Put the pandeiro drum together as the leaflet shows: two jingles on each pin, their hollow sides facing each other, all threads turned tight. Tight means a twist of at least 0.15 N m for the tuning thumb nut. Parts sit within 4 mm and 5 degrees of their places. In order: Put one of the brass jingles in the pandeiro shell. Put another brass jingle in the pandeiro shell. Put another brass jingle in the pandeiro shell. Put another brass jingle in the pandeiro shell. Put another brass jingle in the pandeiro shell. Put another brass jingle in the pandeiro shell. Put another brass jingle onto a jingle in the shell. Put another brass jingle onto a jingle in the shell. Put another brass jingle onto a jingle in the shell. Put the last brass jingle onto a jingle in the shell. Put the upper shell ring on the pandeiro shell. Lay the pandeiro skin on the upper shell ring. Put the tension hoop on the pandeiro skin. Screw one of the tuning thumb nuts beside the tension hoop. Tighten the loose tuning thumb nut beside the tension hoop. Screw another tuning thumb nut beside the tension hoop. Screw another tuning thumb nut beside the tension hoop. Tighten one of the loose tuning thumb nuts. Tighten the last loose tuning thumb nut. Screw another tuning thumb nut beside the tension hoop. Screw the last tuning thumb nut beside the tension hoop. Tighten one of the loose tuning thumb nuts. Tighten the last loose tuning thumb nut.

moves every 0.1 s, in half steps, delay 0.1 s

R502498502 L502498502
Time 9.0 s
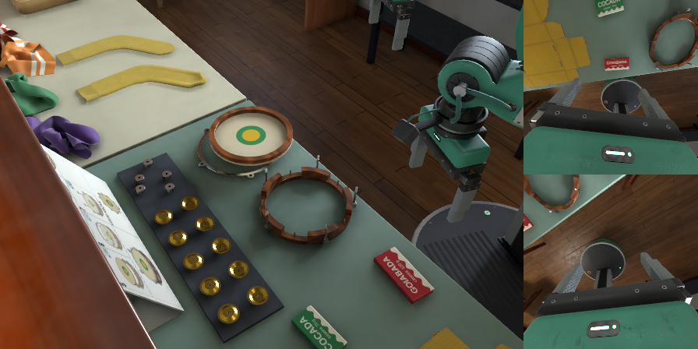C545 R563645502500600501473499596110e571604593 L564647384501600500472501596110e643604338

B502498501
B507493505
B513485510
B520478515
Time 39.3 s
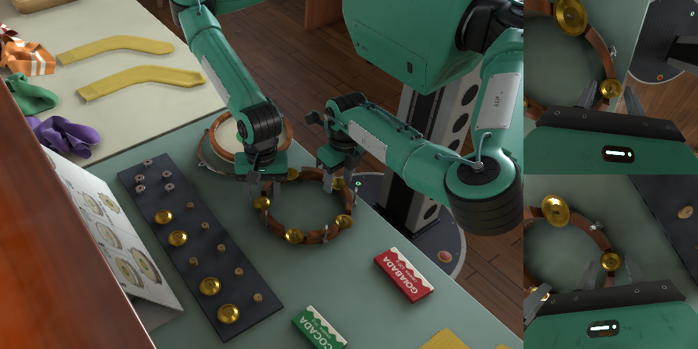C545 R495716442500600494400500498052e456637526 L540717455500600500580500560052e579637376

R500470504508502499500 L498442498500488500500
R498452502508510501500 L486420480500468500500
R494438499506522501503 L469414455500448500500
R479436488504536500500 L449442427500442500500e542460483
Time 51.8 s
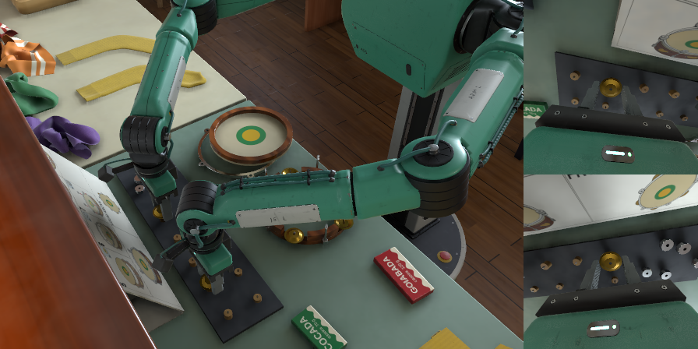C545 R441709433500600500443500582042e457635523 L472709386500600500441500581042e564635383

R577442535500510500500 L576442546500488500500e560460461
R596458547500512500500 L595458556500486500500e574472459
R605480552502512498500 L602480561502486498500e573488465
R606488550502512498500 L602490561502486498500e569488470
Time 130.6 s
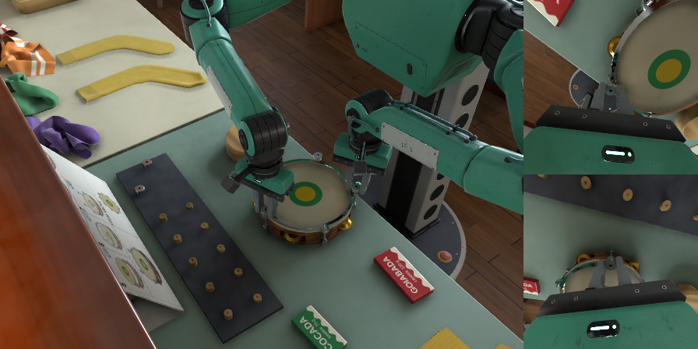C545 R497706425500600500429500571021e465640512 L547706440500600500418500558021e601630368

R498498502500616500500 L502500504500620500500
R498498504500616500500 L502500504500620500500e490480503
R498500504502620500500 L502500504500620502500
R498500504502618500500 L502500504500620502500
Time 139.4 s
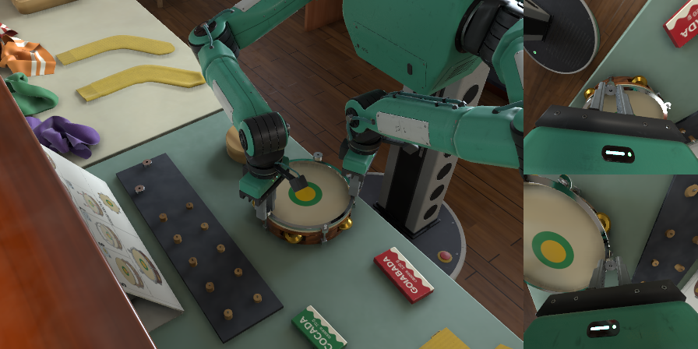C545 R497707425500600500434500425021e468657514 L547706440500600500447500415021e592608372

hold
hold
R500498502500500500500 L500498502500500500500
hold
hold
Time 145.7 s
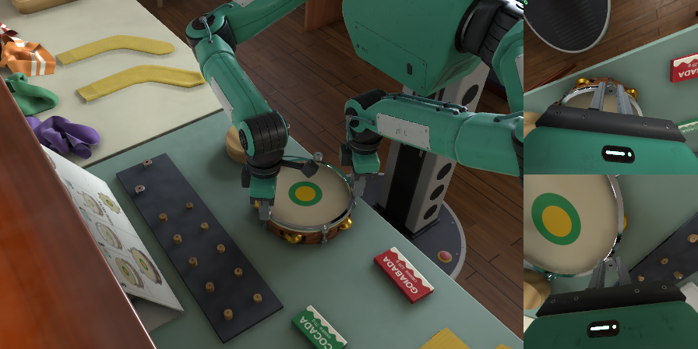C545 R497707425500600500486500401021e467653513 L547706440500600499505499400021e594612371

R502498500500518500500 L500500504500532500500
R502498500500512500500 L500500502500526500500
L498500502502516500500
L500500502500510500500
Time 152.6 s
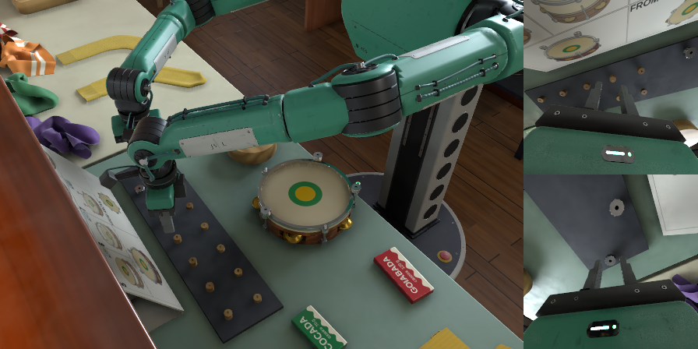C545 R423715475500600500403500475033e451656565 L448701413500600500489500599033e538619408

R502516500
R502508500
R504500500500500500481
hold
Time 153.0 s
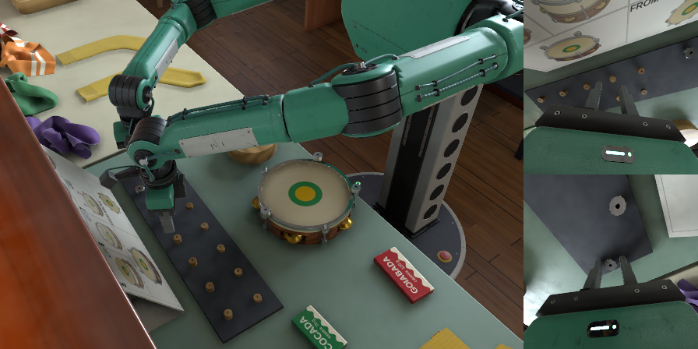C545 R423719476500600500403500474033e451658565 L448701413500600500490500599033e538619408

R502496500
hold
R502496500
R502484500
R504470500500500500490
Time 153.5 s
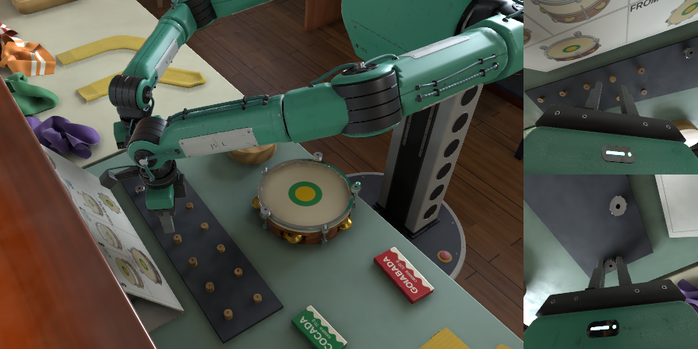C545 R423719475500600500403500474021e451658565 L448701413500600500490500599033e538619408

R516456500 L500498504
R534448502 L499498506
R569452506 L497498510500498502500
R605460506 L494498515
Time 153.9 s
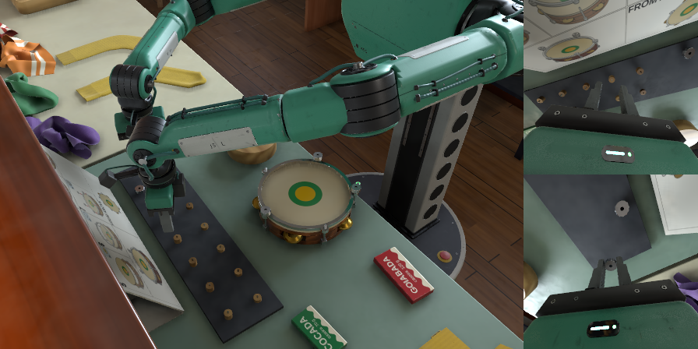C545 R428709476500600499403500475021e450655567 L448701414500600500489500599033e538619409

R624466508502500500500 L492498519498498504500
R624468508502496498500 L490498521498498504500
R609474506502476498500 L487498524498498504500
R587484504502452500500 L485500526498496504500
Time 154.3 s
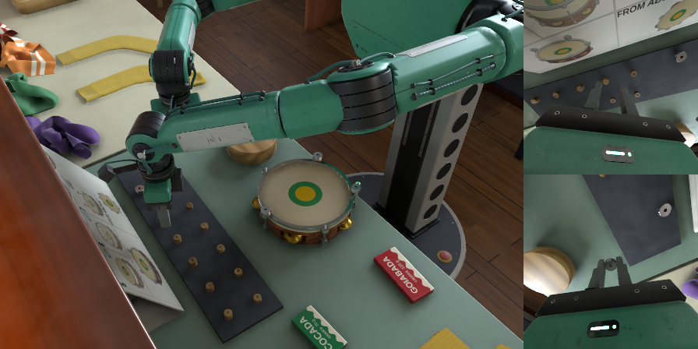C545 R450703477500600500404499474021e450655570 L445701417498600499488500599033e536620411

R563490503500424500500 L483500530498496504500
R542494501500402500500 L483498530499496506500
R534496502500394500500e495482493 L483498530499496506500
R534496500500392500500 L483498530501496506500e481502528
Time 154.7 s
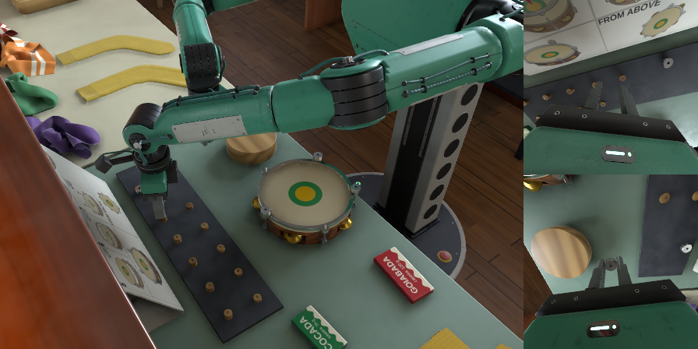C545 R464701477500600500430500428021e450654569 L441701423495600498485501599033e534620415

R534498502500390500500 L483498530500496504500e483506530
R532498502500392500500 L481496530499498506500
R532498500500394500500 L483500530499498506500
R532496500498392500500 L483498528498496504500
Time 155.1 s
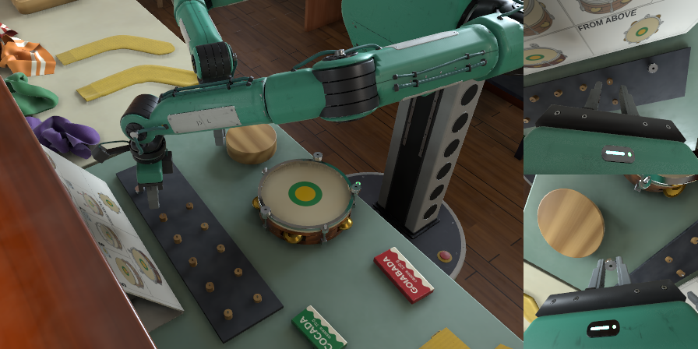C545 R471701478500600500513500401021e449650567 L436701431491600497482501598033e531621421

R534496500498390500500 L483498530498496504500
R534496502500390500500 L483498530499496506500
R532498502500392502500 L483500530501496506500
R532498502498392502500 L483500528501496506500
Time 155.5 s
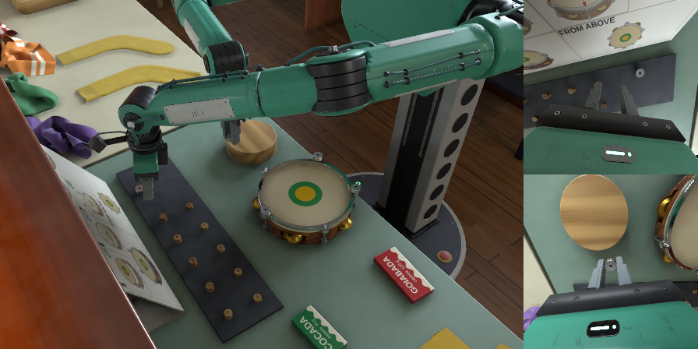C545 R478700478500600500581500441021e449648565 L432702437487599496479501598033e528622426

R532498502500392500500e497484488 L483504530498498504500
R534496500500390500500 L483508530498496504500e486514538
R534496500500390500500e498490486 L487512526499496506500
R532496502498392500500e500496486 L490514519499496506500
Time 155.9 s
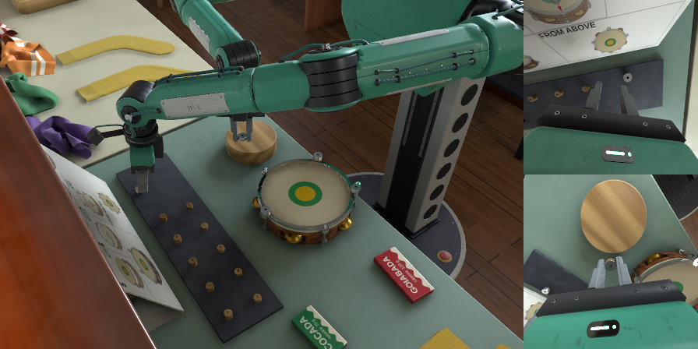C545 R484700478500600500600500509021e448645563 L428703443485599496477501597033e526624431

R534500502500390500500e498496486 L492520519501496506500
R532494500500392500500e498488486 L491514513
R534498500500392500500e498490486 L495516513500498504500
R532498502500392500500e500490484 L493512513
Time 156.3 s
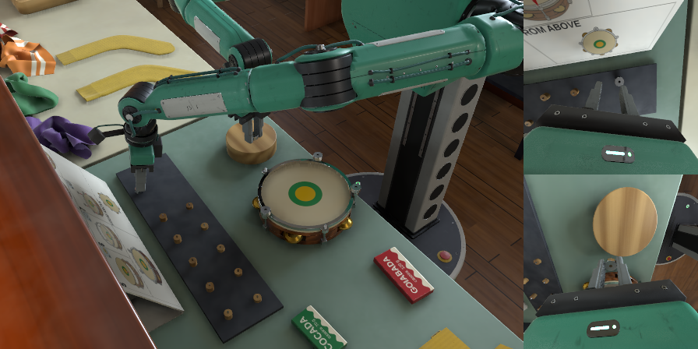C545 R491700479500600500554500584021e448643560 L425707447481598495474500597033e524628435

R532498502500392500500e500490484 L495508513
R534496502498390500500e502490482 L497506512
R534496500498390500500e502486480 L497504510
R532498500500394502500 L499502508
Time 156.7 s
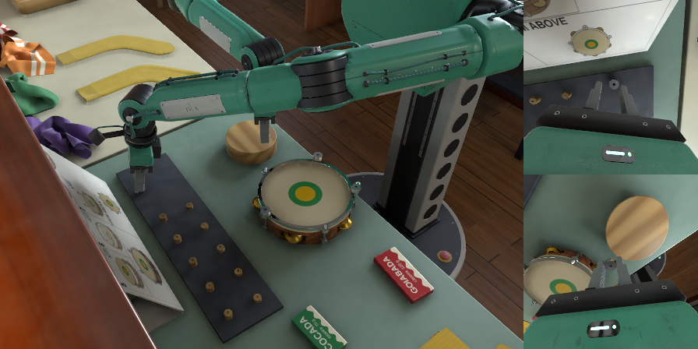C545 R498700479500600500476501597021e448640556 L423710450480598495474500597033e523631439

R530498503500398502500 L500500504
R528498501500410500500 L502500504
R518498500500444500500
R508498501500478500500 L502498502
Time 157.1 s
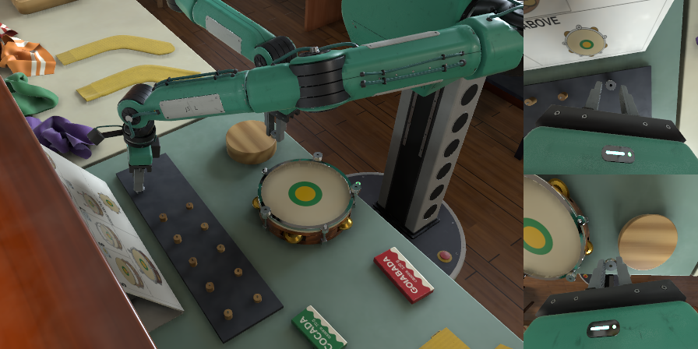C545 R504700479500600500419500559021e448638552 L423710451480598495474500597033e523631440

hold
hold
L506508499498500502500
L506520499
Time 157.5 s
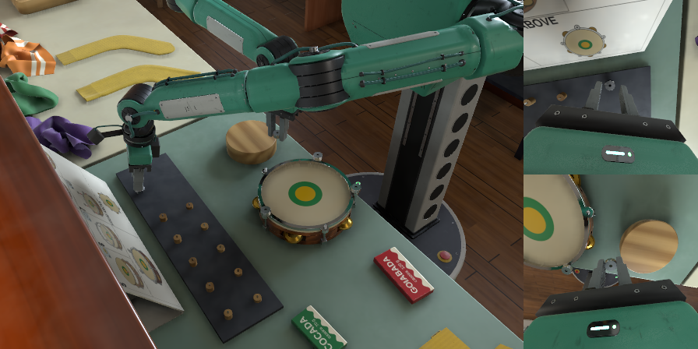C545 R504699479500600500417500555021e448638553 L423711451480598495474500597033e523632440

L504524500
L504522500
L504518500
L504514500
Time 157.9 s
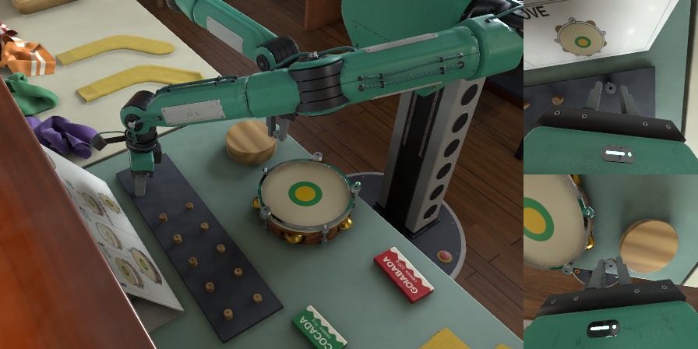C545 R504699479500600500417500556021e448638553 L423716451480598494474500597033e523636441

L504506502
L504498500500500500481
hold
hold
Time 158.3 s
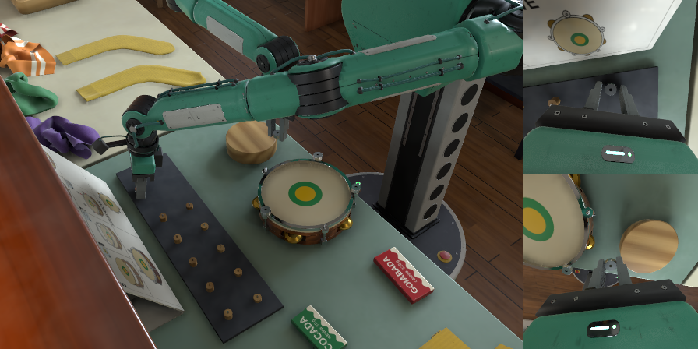C545 R504699479500600500417500556021e448638553 L423718451480598494474500597033e523637442

hold
hold
L504486500
L506470499500500500490
R495498507 L515454492
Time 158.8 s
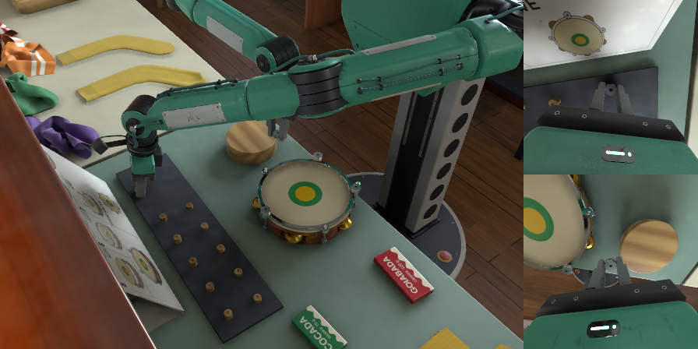C545 R504699479500600500417500556021e448638553 L423716451480598494474500597021e523635441

R486498516 L530448482
R477500527 L560448461
R470502534 L588456444
R462504539 L604462438502496500500e564430388
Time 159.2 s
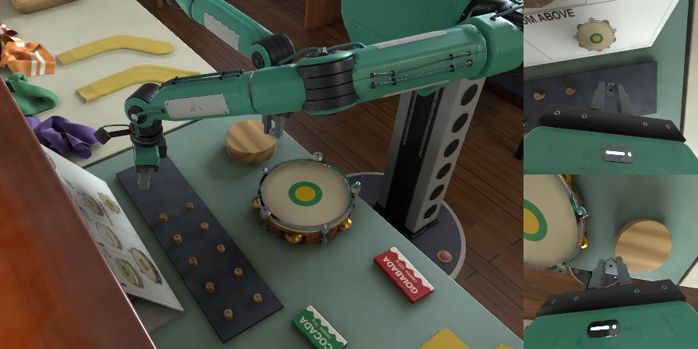C545 R501700483500600500417501556021e447638558 L429707447479598494474501597021e527625428

R460504539502500502500 L610466439502490498500e567432404
R467502512 L615478449502476496500e566440422
R477500476 L622488456502460496500e565446434
R492498451 L628496459501452494500e564450444
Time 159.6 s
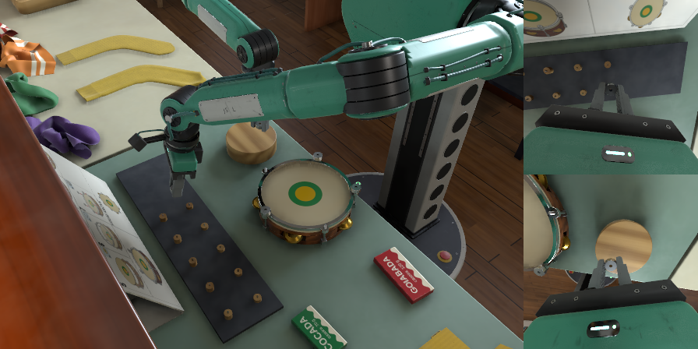C545 R492701488500600500417500556021e447637567 L454701434481598492462500593021e545606403

R505496439 L628498461503452494500e563454451
R511494436 L627498463502452496500e570478442
R513494436 L625498464500452498500e576492439
R513496434 L627498463500450498500e583508436
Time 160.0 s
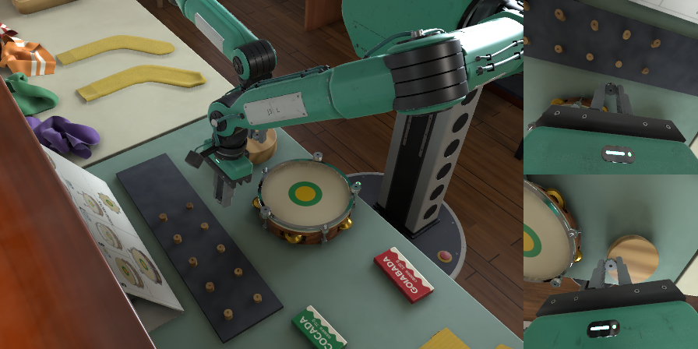C545 R492700475500600501417499556021e448637554 L481700425486598487432500574021e561598391

R511496436 L625496464500450498500e584508442
R510496443 L626498461498450498500e588510446
R510496450498500500500 L625496464498452498500e595520447
R510500461 L619500466498458498500
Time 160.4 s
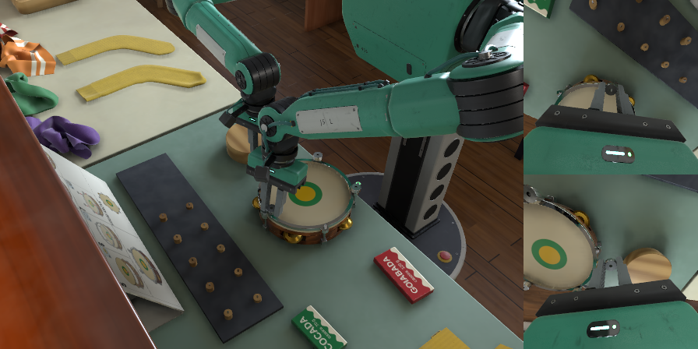C545 R494700463500600501417499556021e450638544 L504699418491598483413500549021e575599381

R506502467 L607502470498462500500e588522462
R504506479 L578506479496470500500e565534470
R503508488 L551512486498478498500e538534482
L523508493498486498500
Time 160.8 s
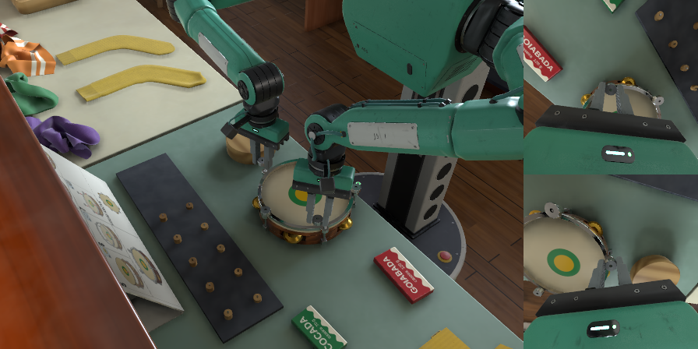C545 R495701456500600501417499556021e452639537 L526700411495598480402500522021e595606372

hold
L500498504
hold
hold
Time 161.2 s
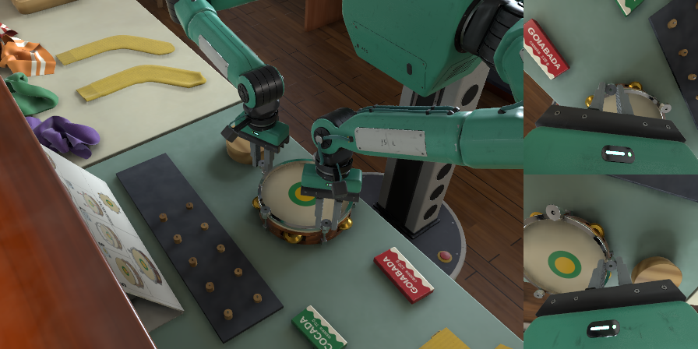C545 R495701455500600500417500556021e452639537 L528701411497598479402501517021e596606372

R500500502
hold
R498500504 L498498502
R498500504
hold
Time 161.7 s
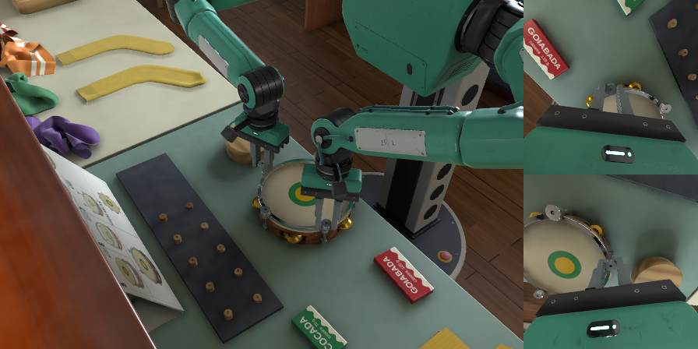C545 R495702455500600500417500556021e452639537 L528701411497598479402501518021e595606372

hold
hold
R502498504 L503500506
R505500507 L503500510
R507502511 L501500512
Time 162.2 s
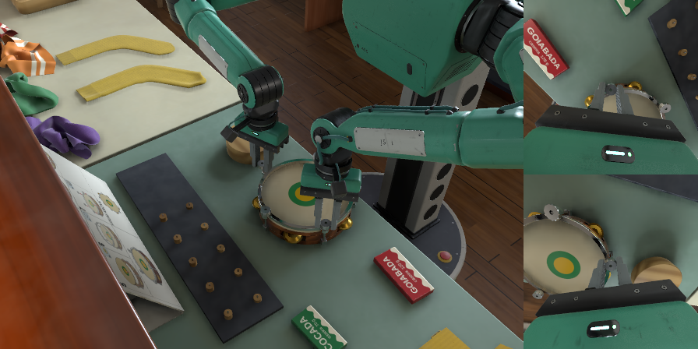C545 R495702456500600500417500556021e452639538 L528702411497598479402501518021e595606372

R509502511 L501502512
R509502511 L501502512
R507502509 L503502512
R505502507 L503502508
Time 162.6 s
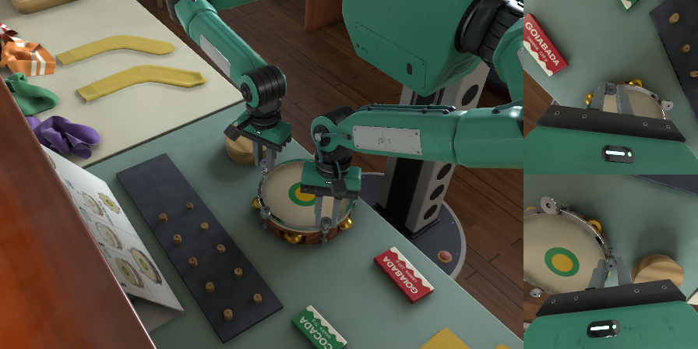C545 R496703457500600500417500556021e452639538 L528702413497598479402501518021e594607372

R502504504 L502504502
R500506500 L500506498
R498508498 L500508498
R500508500 L500508500
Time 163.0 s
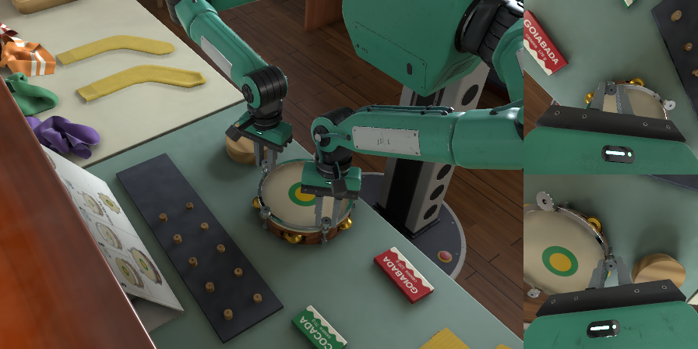C545 R497704458500600500417500556021e452640538 L528703414497598479402501518021e593607372

R502508502 L502508502
R502508504 L502508502
R502508504 L502508502500502500500
R500506504500514500500 L500506502500518500500
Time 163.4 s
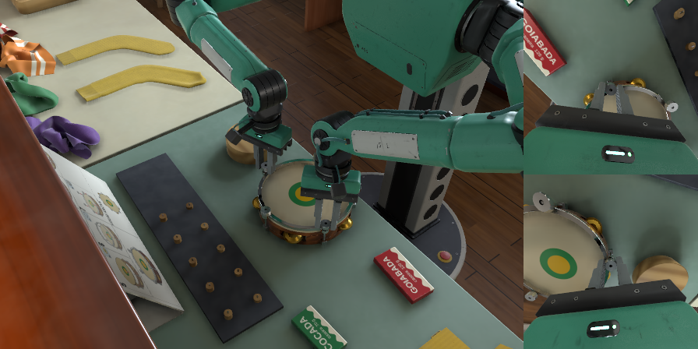C545 R497706458500600500417500556021e452641538 L528705414497598479402500518021e593609372

R500502502500534500500 L500506502500538500500e506498499
R500502502500566500500 L500506502500570500500e527518491
R500502502500598498500 L500506502500600500500
R500502502502616498500 L500506502500616500500
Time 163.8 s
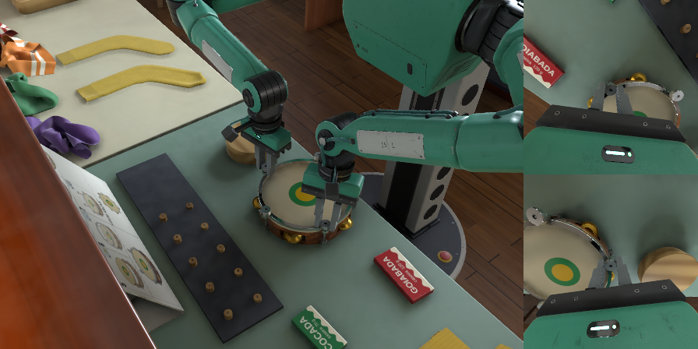C545 R497706458499600500434500575021e452643538 L528705414491598481410500545021e596609371

R500502502502618498500 L500506502500618500500
R500502500500616498500 L500506502500616500500e538494496
R500502500500612500500 L500506502500610500500
R500502500500608500500 L500506504500606500500
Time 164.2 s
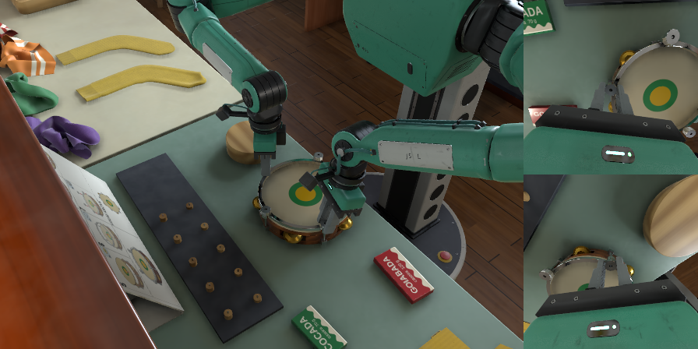C545 R497706458500600500522500598021e453648539 L528705414479598496484500599021e608609369

R500502500500606500500 L500506504500606500500e508496499
R498502500500604498500 L500506504500604502500e508510497
R498502500500602498500 L500506504498602502500e509542493
R498502500502604500500 L500506502498604502500e507552491
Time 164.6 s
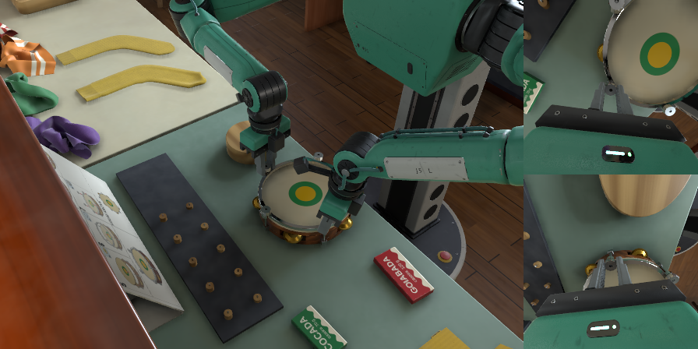C545 R497706458500600500584500555021e454652540 L528706414483598512558500582021e611612368

R498502500502610500500 L500506502500610502500
R498502500500616498500 L500506502500614502500
R498502500500618498500 L500506502498618502500e460508503
R498502502500620500500 L500506502498620502500
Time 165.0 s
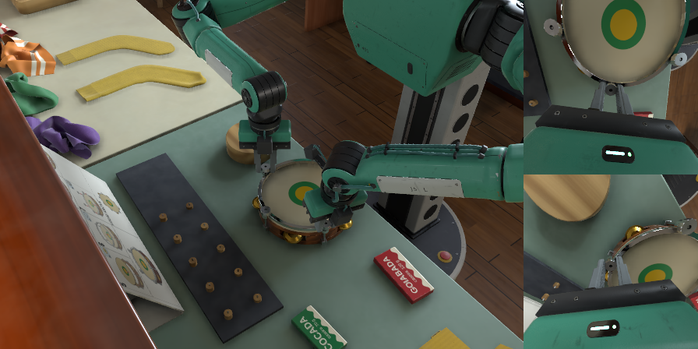C545 R497706458500600500599500487021e455655540 L528706414495598521597500525021e610616367

R498502502500620500500 L500506502498620502500e447500508
R498502502500618500500 L500506502498618502500
R498502502500620498500 L500506502498618502500
R498502502500618498500 L500506502500616502500e457498509
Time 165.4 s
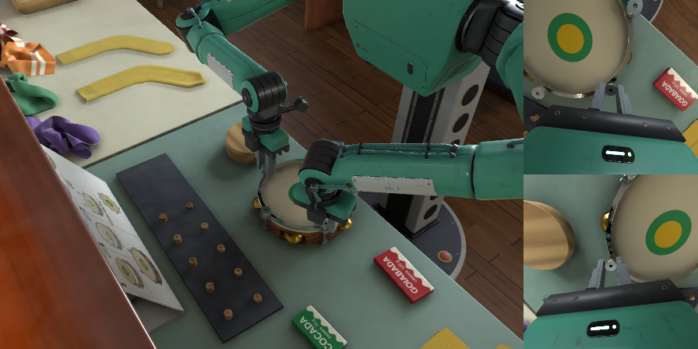C545 R497706458500600500544500410021e457663541 L529706414515598516574500433021e597617369

R498502504502620498500 L500506502500620502500
R498502504502618498500 L500506502500618502500e463496510
R498502504502616500500 L500506500500618502500
R498502504502610500500 L500506502500610502500e481494506
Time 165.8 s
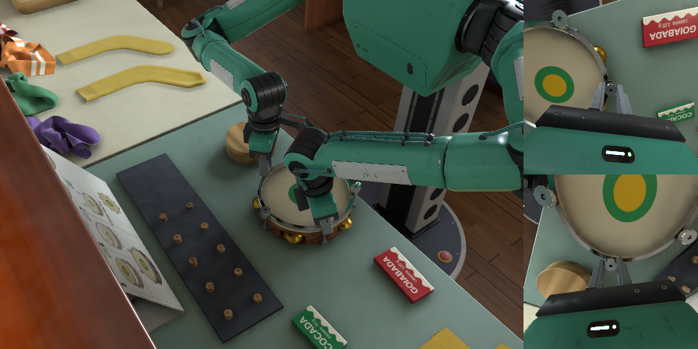C545 R497707458500600499469500405021e459669541 L529706414522598502507500400021e591615371

R498502504502570500500 L500506502500568502500
L500506502500528500500
hold
hold
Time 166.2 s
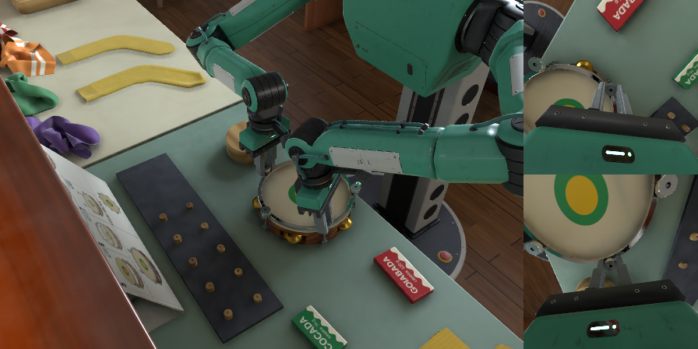C545 R497707458500600499426499433021e462673541 L529706414519598490456500410021e588614372

R500500502500500500500 L500498502
hold
hold
hold
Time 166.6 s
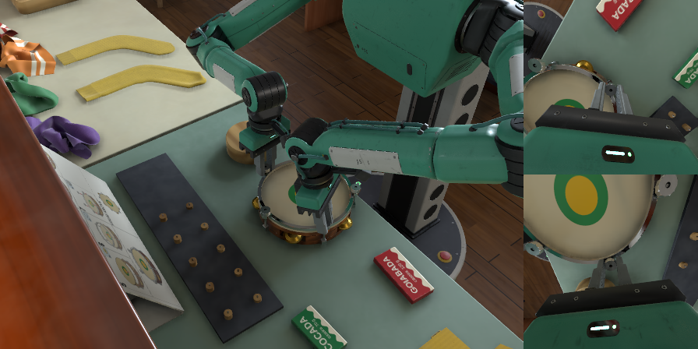C545 R497707458500600499425499433021e462673541 L528706414519598490455500410021e588614372

R500498502
hold
hold
hold
R500498502500500500510 L500498502500500500510
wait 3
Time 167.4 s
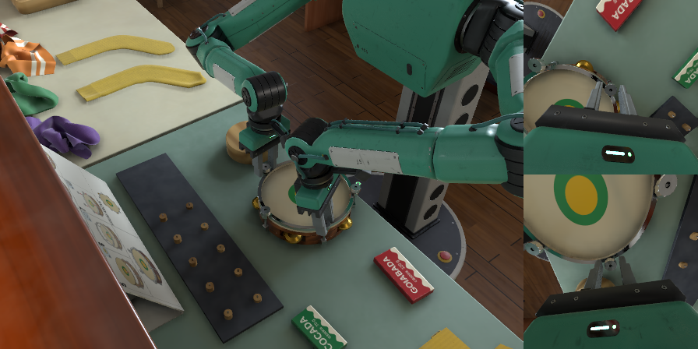C545 R497706458500600500425499433031e462673541 L528705414519598490455500410031e588614372

hold
R500500502500470500500 L502500504502470502500
R500502504500424500500 L502504504503422506500
R500500504500392500500e472442501 L502506502501392510500e531514488
R500498502500384500500 L500500502499384510500
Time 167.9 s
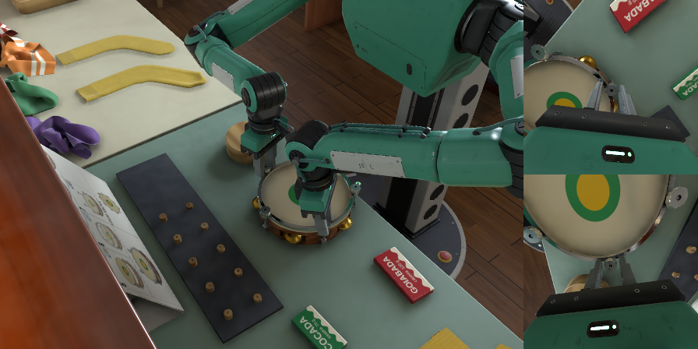C545 R497707458500600500455500411031e459667541 L529706414519598499491500400031e593616371

R500496502498384500500e479450496 L498496502497382508500e531504490
R502498502498382500500 L498498504495382507500
R500498502498382502500 L500496502493384507500e528500495
R500498502500382502500 L500496502493382505500
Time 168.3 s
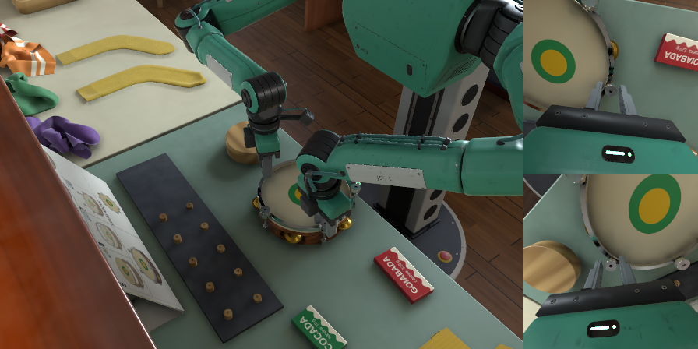C545 R497707458500600500539500408031e455658540 L528706414509599508570500429031e600616369

R500498502500382500500 L500496502490382503500e510496499
R500498502500382500500 L500498502490382501500
R500498504498384500500 L500498502490384499500e496494500
R500496502498382500500 L502498502492382497500
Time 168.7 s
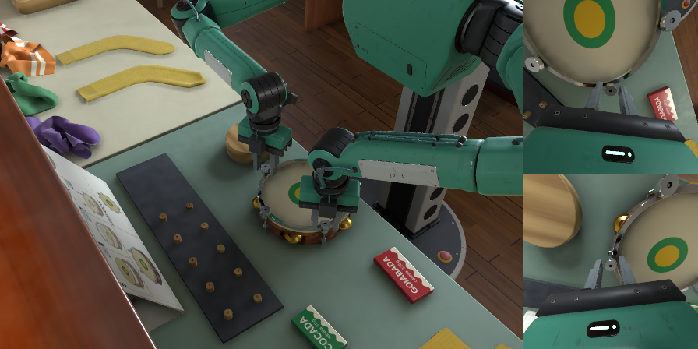C545 R497707458500600501592500460031e454654540 L528706414500600505600500497031e602616368

R500498502500384500500 L500496502494384497500e486496504
R502498502500384500500 L500498502498384496500
R502498502498382500500 L500498502500382498500e496502500
R500498502498384500500 L502498502500382500500
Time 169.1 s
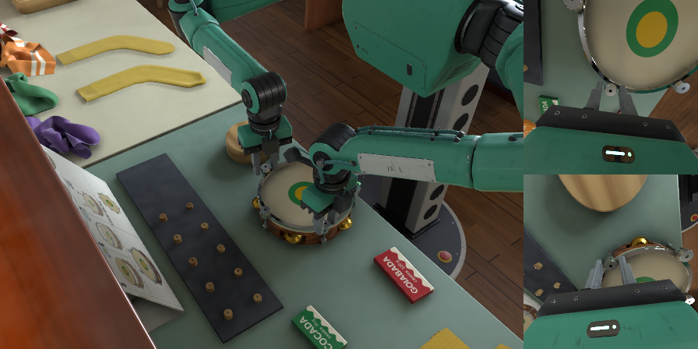C545 R497707458500600500589500545031e453649539 L528706414500600500566500575031e601615369

R500498502500382500500 L502498502500382500500e498504500
R500498502500382502500 L500498502500382500500
R502498502498384500500 L500500502500384500500e496504500
R502500504500384500500 L502500504502384500500
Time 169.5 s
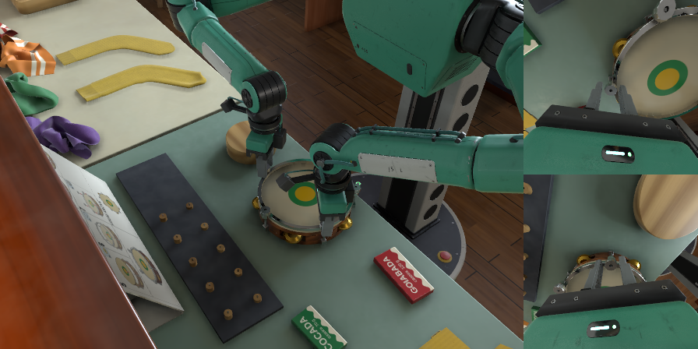C545 R497706458499600500522500597031e452644539 L528706414500600500484500599031e602616369

R500498502500384500500 L500496504502384500500e500504500
R500498502500384500500 L500498502500382498500
R500498502498382500500 L500498502500382498500
R500498502498382500483 L500498502500382500483e498504500
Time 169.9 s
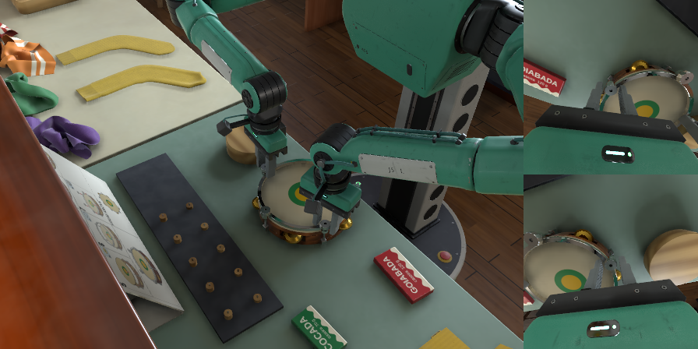C545 R497707458500600500432500573031e452640538 L528706414500600500409500542031e602617368

R500498502500412500500 L502498502500414500500
R502498502500460500500 L500498502500460500500
hold
hold
